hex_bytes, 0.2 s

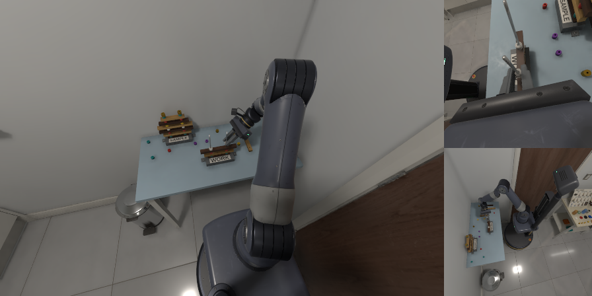R 23 599 497, -65 71 -28, -39 0 92, 16. Base. Head -14 53. Camera 719, 0 79 61, 100 0 0

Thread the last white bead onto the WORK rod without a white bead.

7687F788E8118157FFB15800800800800800
